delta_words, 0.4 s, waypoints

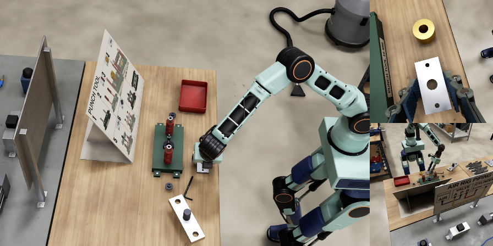R 188 1481 1033, 1 90 43, 100 0 -2, 43. Base. Camera 2410, 6 77 63, 100 -8 0

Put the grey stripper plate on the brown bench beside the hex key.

R right 1 down 3 tipaway 0 close 10
